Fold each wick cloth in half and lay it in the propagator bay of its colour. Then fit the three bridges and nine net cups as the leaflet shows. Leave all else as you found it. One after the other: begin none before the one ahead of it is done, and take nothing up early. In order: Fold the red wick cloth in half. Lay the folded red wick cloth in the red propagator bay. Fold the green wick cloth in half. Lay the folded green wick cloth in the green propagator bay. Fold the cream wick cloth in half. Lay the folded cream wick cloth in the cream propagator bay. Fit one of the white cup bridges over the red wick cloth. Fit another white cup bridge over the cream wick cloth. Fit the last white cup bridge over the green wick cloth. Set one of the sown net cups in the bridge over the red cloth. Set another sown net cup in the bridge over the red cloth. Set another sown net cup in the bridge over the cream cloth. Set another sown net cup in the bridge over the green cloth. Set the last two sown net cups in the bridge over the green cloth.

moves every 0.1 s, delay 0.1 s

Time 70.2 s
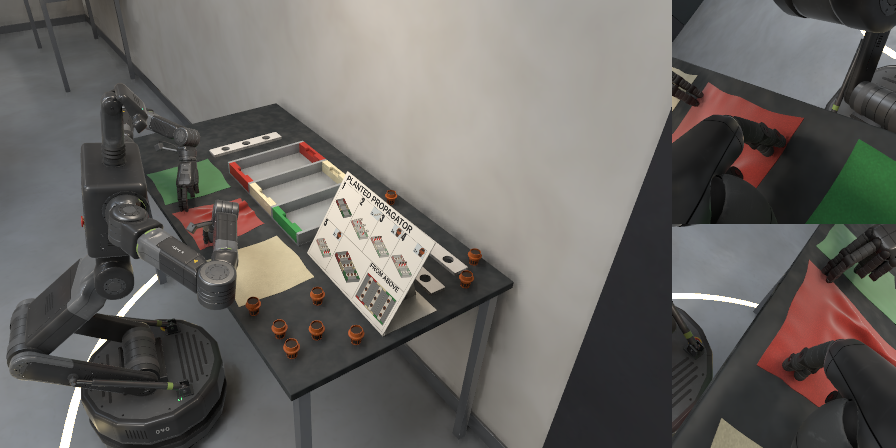C536 R403787608502600499446502584096t515488623i524606624m506606625r490540566l478539560e425740513 L365787681500600503496497600096t515512623i524394624m506394625r490460566l479461560e303732745

R501494499m500492501 L500494502m501510501
R500490499 L500491501
R502488501m500503499 L502488500501499500500m500497499
R504488504m500507499 L505488501501498500500m499491499
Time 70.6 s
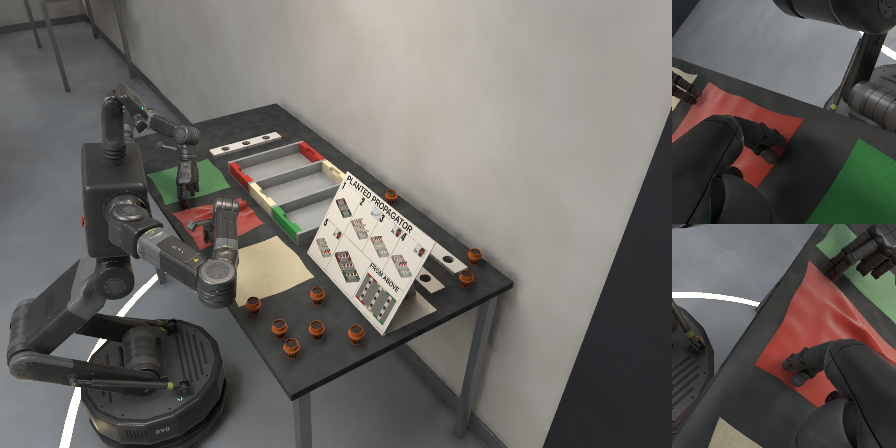C536 R404785608502600497446504584096t515488623i524606624m506598627r490540566l478539560e426739513 L365785682500600504496496600096t515512623i524394624m507404627r490460566l479461560e303731745

R511491509m500507499 L511491503500496500500m499490499
R518495514m500505499 L518495506500492500500
R522498518499501500500 L523498507500489500500
R524499519 L525498508501488500500
